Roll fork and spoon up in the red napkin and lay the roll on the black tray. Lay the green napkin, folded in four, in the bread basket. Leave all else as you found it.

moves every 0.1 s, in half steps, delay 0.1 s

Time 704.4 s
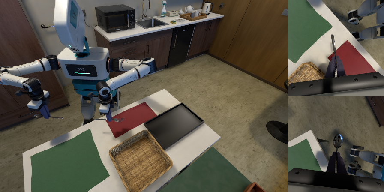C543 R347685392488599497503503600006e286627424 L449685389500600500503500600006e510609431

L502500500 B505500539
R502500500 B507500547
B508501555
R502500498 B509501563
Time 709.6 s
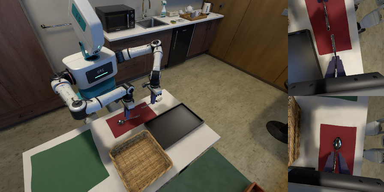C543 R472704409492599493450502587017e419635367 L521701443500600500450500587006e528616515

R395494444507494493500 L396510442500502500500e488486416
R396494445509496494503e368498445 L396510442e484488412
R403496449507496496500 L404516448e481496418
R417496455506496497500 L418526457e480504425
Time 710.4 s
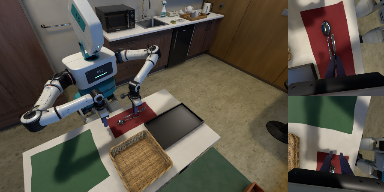C543 R438700391501600500445500583030e375635349 L488711424500600501451500587006e522616484

L500514500
L500504500
hold
hold
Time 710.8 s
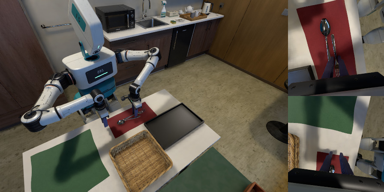C543 R438700391500600500445500583030e376635349 L488714424500600500451500587017e523617484

hold
L500490500
L501476501
R500502506 L504456507
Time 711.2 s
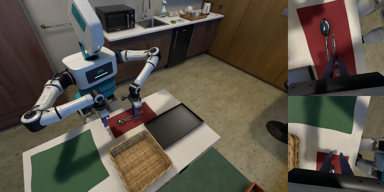C543 R438700391500600500445500583030e376635349 L488714424500600500451500587017e523617484

R500502514 L508446520500498500504
R501506533 L521462544500496500500
R504510552 L532486570500494500508e516488577
R505512562 L537498581
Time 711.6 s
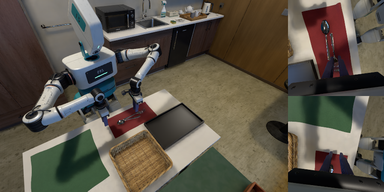C543 R438701395500600500445500583030e378635349 L490704429500600500450500586021e524612493

R504510561 L536502582503496500504
R502510557 L534504578503494500500
R502510551 L532504570
R504506538 L522502551500496500500
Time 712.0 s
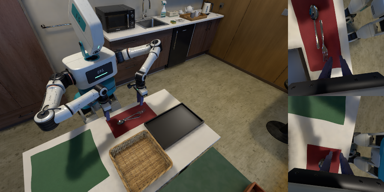C543 R439703408500600500445500583030e389636352 L498704447500600500446500584029e527614513

R501504524 L514500531
L507500513
hold
R500500500 L500500500
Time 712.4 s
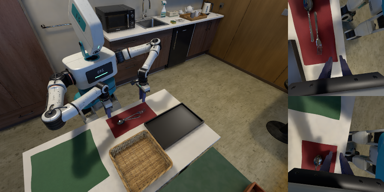C543 R439704414500600500445500583030e395637353 L502705455500600499445500583029e527616523

hold
R500502500 L500502500
R500508500 L500508500e499494493
R501516499 L501516499
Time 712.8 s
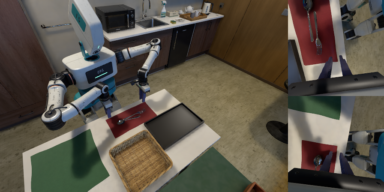C543 R439705414500600500445500583030e395638353 L502705455500600500445500583029e527615523

R501530499 L503530497
R501540499 L503542497
R501536499 L501536499
R500528500 L500526500
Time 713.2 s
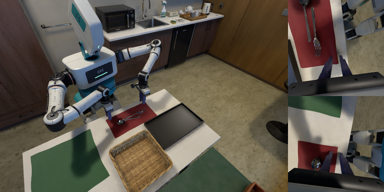C543 R439712413500600500445500583030e395641353 L502712455500600500445500583029e528617521

R499520499 L500520500
R500514500 L501516499
R500508500 L500508500
hold
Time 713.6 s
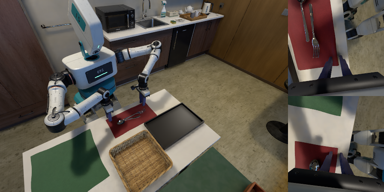C543 R439715413500600500445500583030e394643353 L502715455500600500445500583029e529619519

hold
R500506500500500500494 L499508501501500501495
R500506503501502501488 L499506501501502501489
R500506503501500501500
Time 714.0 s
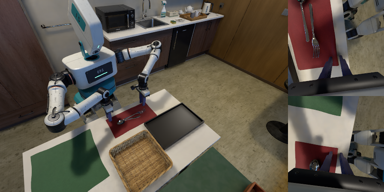C543 R439715413501600499445501583027e395643353 L502715455500600499445501583029e529619519

R496506504501498501494 L497506503501500501483
hold
R496506504501500501495 L496506504501500501479
R496504504
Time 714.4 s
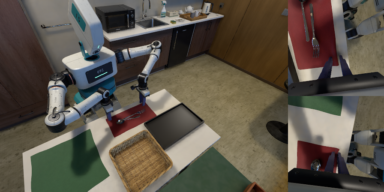C543 R439715414501600499445501583007e395643353 L502715455501600499445501583029e529619519

R494504506 L497506506501500501471
hold
R496504504 L497504506
L497504506
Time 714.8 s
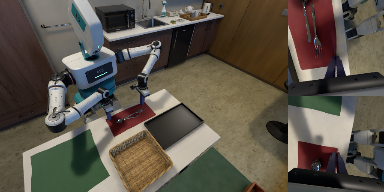C543 R439715414501600499445501583007e395644354 L502715455500600499445501584006e529619520

R497502503
L499502504
R499500501 L499500504
R499498501
R500496500501500501500 L500496500501500501500
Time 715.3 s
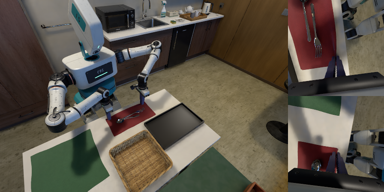C543 R439715414500600500445501583007e395644354 L501715456500600500445500583006e529619520

R501486496507500504500 L503486497507500504500
R506474492514500509500 L506474492514500509500
R512474483520500514495 L512472483520500512500
R516478476524500516500 L517478478524500516500
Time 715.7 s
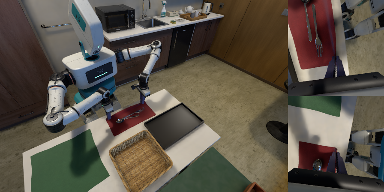C543 R439712414497600505445494583006e393642353 L502712455496600505445494583005e529618518

R519482471524500516500 L519484473525500517500
R519486468524500516500 L519486471524500516500
R520490469524500516500 L519490471522500514500
R519496471522500514500 L519496471522500514500e488512425
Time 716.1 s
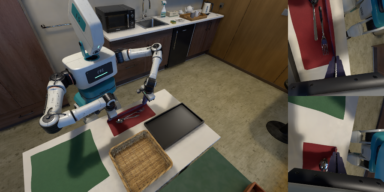C543 R443708408484596523447472580003e390643352 L506708449484596524447471580005e528618503

R519504473521500513500 L517504472521500513500
R517508475518500513500 L517508475520500512500
R517508475518500513500 L519510476518500510500
R516508473518500513500 L519508476518500510500
